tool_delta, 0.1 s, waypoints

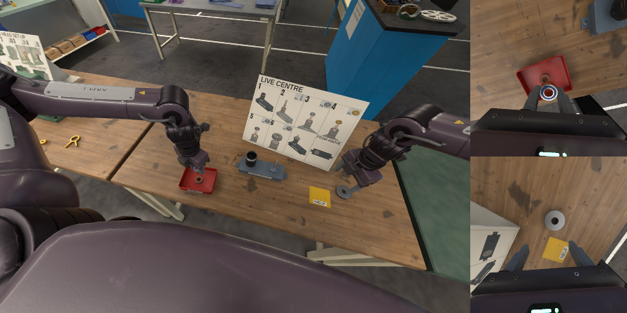R 396 533 259, 0 100 0, 16 0 -99, 80. L -141 522 300, 0 100 0, 82 0 -58, 34. Base. Camera 1478, 0 83 56, 100 0 0

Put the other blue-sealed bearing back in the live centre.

R536518522500501508500 L544548485500499499466 B500500500
